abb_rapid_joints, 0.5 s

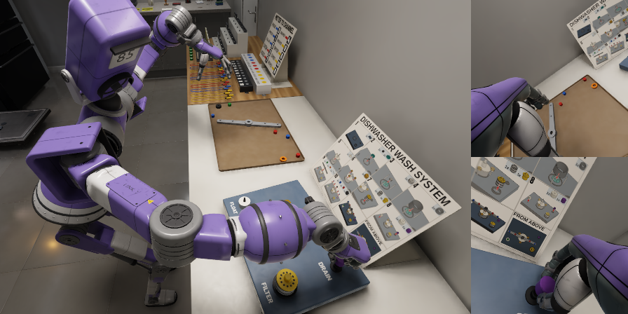R joints 121 51 -103 57 85 -47 23, 681 -422 92, 0 2 -100, 98 -20 0, 20, tips 15 28 124, 24 63 126, 6 63 125, -10 43 56. L joints 146 69 -75 126 91 -97 56, 418 238 333, 0 0 -100, -100 0 0, 96, tips 15 12 123, 21 -106 124, 4 -106 125, -13 -107 122. Torso joints 407. Base. Camera 359 -679 730, 11 74 -66, 99 -16 -1
T_ROB_R: MoveAbsJ [120.7,51.1,-102.6,57.1,85.0,-46.7,22.6], vmax, fine, tool0;
T_ROB_R: g_MoveTo 20.4;
T_ROB_R: Set_thumb [15.4,27.6,124.4];
T_ROB_R: Set_index [23.8,63.5,125.8];
T_ROB_R: Set_middle [6.4,62.7,124.8];
T_ROB_R: Set_ring [-9.9,43.0,55.6];
T_ROB_L: MoveAbsJ [145.8,69.1,-75.2,125.5,90.9,-96.9,56.1], vmax, fine, tool0;
T_ROB_L: g_MoveTo 96.0;
T_ROB_L: Set_thumb [15.1,12.0,123.1];
T_ROB_L: Set_index [21.1,-105.7,124.2];
T_ROB_L: Set_middle [4.0,-106.2,125.3];
T_ROB_L: Set_ring [-12.5,-106.9,121.6];
Set_torso [407.0];
Set_base [0.0,0.0,0.0];

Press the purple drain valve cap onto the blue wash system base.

T_ROB_R: MoveAbsJ [117.1,50.9,-101.3,55.3,86.5,-43.6,21.2], vmax, fine, tool0;
T_ROB_R: g_MoveTo 5.6;
T_ROB_R: Set_thumb [16.8,39.7,121.3];
T_ROB_R: Set_index [22.5,55.6,123.7];
T_ROB_R: Set_middle [6.2,57.9,122.9];
T_ROB_R: Set_ring [-9.9,42.2,56.1];
Set_base [0.0,0.1,0.0];
